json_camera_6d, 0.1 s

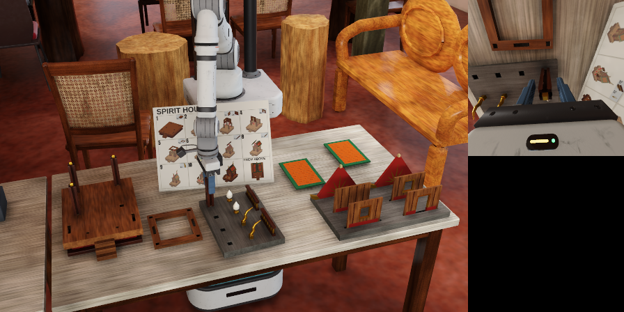R -82 99 1764, 1 85 52, -33 -49 81, 44. Base. Camera 1105, -2 -85 -52
{"arm": {"position": [-0.082, 0.099, 1.764], "rotation": [-0.944, 0.181, -0.275, -0.329, -0.488, 0.809], "gripper": 0.044}, "base": [0.000, 0.000, 0.000]}

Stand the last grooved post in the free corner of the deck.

{"arm": {"position": [-0.082, 0.099, 1.764], "rotation": [-0.944, 0.181, -0.275, -0.329, -0.488, 0.809], "gripper": 0.004}, "base": [0.000, 0.000, 0.000]}
